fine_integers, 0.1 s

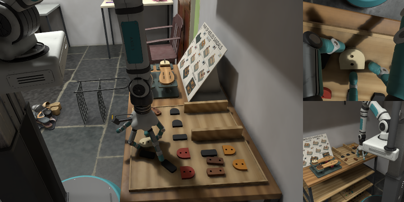R 401 -128 822, 0 0 -100, 83 56 0, 61, tips 0 -38 140, 112 -36 130, 23 31 140, -23 31 140, -113 -37 129. Base. Camera 297 -762 1442, 17 81 -56, 97 -24 -4
40121,-12827,82211,-14741,-27735,13,6067,0,-3805,13997,11150,-3635,13041,2288,3087,14012,-2289,3099,14026,-11268,-3659,12904,0,0,0

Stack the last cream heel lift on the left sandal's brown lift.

40113,-12860,81135,-14754,-27748,1,5620,0,-3455,13547,11250,-3635,12941,2087,2837,13612,-2090,2849,13626,-11307,-3679,12966,14,2,1
